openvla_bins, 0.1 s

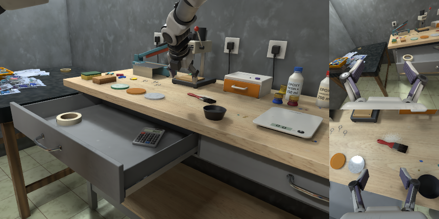R 72 -119 910, 18 53 83, 88 30 -38, 79. L -842 -201 791, 49 -21 85, 81 46 -36, 96. Camera 459, 3 -94 -33

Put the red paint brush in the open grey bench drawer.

140 130 137 133 119 120 209 128 128 128 128 128 128 255
